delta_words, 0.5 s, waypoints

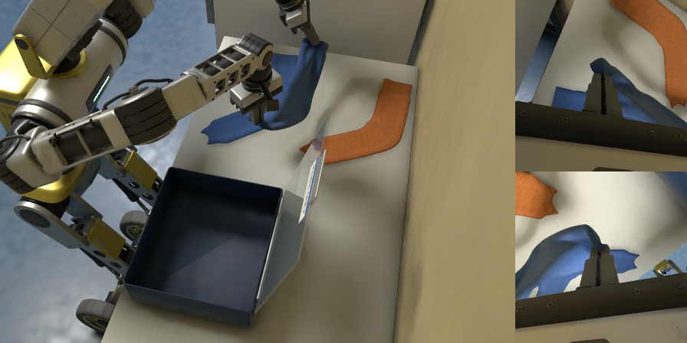R -2 970 835, 2 100 3, -80 3 -61, 3. L 146 972 1109, 49 87 -7, -3 -7 -100, 3. Base. Camera 1953, 0 82 58, 100 0 0

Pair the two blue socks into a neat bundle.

R left 4 up 1 away 5 tipaway 1 cw 8 tipright 1 close 3 L right 22 near 11 tipaway 1 cw 4 tipright 3 close 3 B500500500
